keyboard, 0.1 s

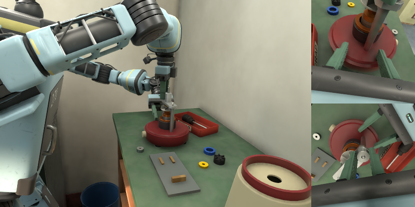R 41 232 849, 0 100 0, 31 0 95, 25. L 47 333 872, 16 45 -88, -98 0 -18, 59. Base. Camera 399, 1 30 95, 100 -3 0

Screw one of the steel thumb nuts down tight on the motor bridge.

R> e7 x6
